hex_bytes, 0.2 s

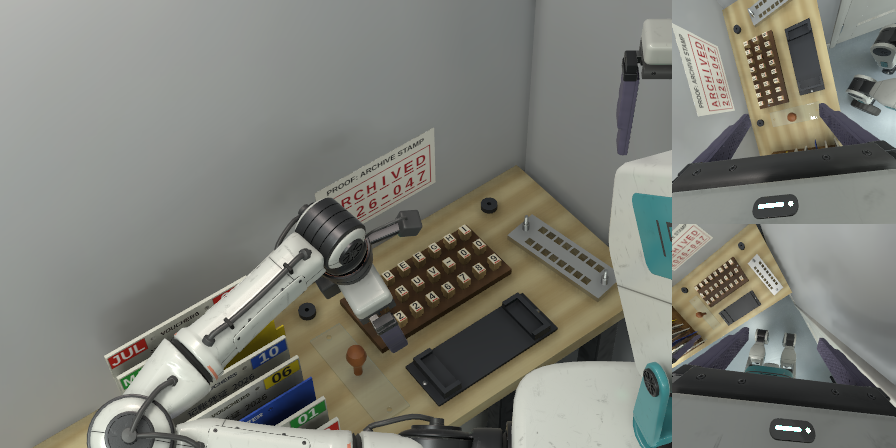R 322 961 902, 0 100 0, 100 0 -10, 128. L -55 1179 860, 12 94 33, 46 24 -86, 128. Camera 2149, -7 76 64, 100 9 0

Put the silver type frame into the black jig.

80080180080080080000082E82084E76688273E000
